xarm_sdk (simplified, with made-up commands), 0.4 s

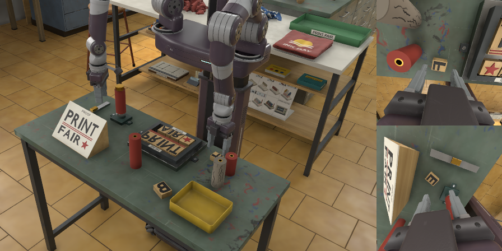R 349 -301 128, 0 1 -100, -87 -50 0, 49. L 251 219 63, 1 0 -100, -10 -100 0, 60. Base. Camera 1273 764 937, -69 -46 -56, -59 81 5
right.set_servo_cartesian([348.6, -301.4, 127.9, -179.8, 0.8, -60.0])
right.set_gripper_position(442)
left.set_servo_cartesian([251.3, 218.9, 62.6, -179.8, -0.6, -5.6])
left.set_gripper_position(541)
base.move(0.0, 0.0, 0.0)

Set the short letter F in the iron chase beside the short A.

right.set_servo_cartesian([324.4, -374.5, 97.3, -180.6, 0.3, -87.5])
left.set_servo_cartesian([251.4, 218.5, 62.6, -179.8, -0.5, -5.6])
base.move(0.1, -0.1, 0.0)
